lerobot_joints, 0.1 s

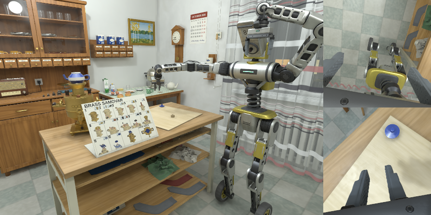R joints 103 79 -109 57 69 -89 96, 341 -721 218, -20 -39 -90, -89 46 0, 28. L joints 157 34 -111 95 145 -106 59, 307 147 528, 0 0 -100, 0 -100 0, 110. Torso joints 475. Base. Camera 1351 678 524, -58 -77 -27, -80 61 -1
{"right_j1.pos": 103.1, "right_j2.pos": 78.9, "right_j3.pos": -108.6, "right_j4.pos": 56.8, "right_j5.pos": 69.4, "right_j6.pos": -88.9, "right_j7.pos": 95.9, "right_grip.pos": 25, "left_j1.pos": 157.3, "left_j2.pos": 34.0, "left_j3.pos": -111.1, "left_j4.pos": 95.4, "left_j5.pos": 145.4, "left_j6.pos": -105.7, "left_j7.pos": 58.6, "left_grip.pos": 100, "t1.pos": 475.4, "forward.pos": 0.0, "left.pos": 0.0, "turn_left.pos": 0.0}

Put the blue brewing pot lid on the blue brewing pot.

{"right_j1.pos": 103.4, "right_j2.pos": 79.7, "right_j3.pos": -108.4, "right_j4.pos": 58.5, "right_j5.pos": 69.0, "right_j6.pos": -89.2, "right_j7.pos": 96.3, "right_grip.pos": 25, "left_j1.pos": 157.0, "left_j2.pos": 33.6, "left_j3.pos": -110.8, "left_j4.pos": 95.1, "left_j5.pos": 145.4, "left_j6.pos": -105.6, "left_j7.pos": 58.2, "left_grip.pos": 100, "t1.pos": 475.4, "forward.pos": 4.9, "left.pos": 0.0, "turn_left.pos": -1.0}
